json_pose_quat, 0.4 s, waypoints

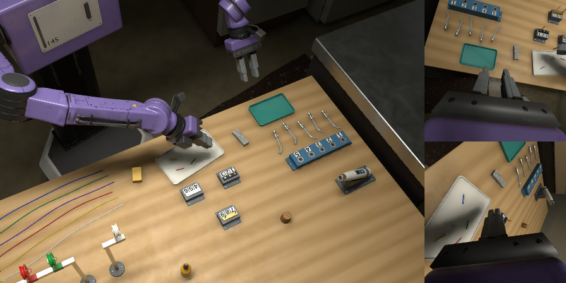R 585 143 84, 37 58 -73, 50 54 68, 2. L 501 373 141, 57 -10 -82, -17 -98 0, 29. Camera 1080 -311 1199, -37 36 -86, 63 78 5
{"right": {"position": [0.585, 0.143, 0.084], "rotation": [0.080, 0.320, 0.873, 0.360], "gripper": 0.002}, "left": {"position": [0.501, 0.373, 0.141], "rotation": [0.025, 0.950, -0.084, 0.300], "gripper": 0.029}}

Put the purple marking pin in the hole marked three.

{"right": {"position": [0.590, 0.140, 0.088], "rotation": [0.271, -0.101, 0.923, 0.252], "gripper": 0.000}, "left": {"position": [0.502, 0.372, 0.141]}}
